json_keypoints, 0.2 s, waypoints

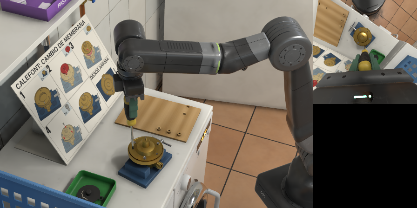R 564 -217 252, -1 0 -100, 19 98 0, 29. Camera 923 725 1152, -31 -68 -66, -91 40 1
{"arm": {"points": [564.3, -216.9, 372.1, 559.0, -241.2, 252.2, 568.2, -193.2, 252.1]}}

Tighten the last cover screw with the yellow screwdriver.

{"arm": {"points": [562.1, -205.7, 372.4, 567.1, -225.0, 252.5, 555.9, -187.2, 252.4]}}
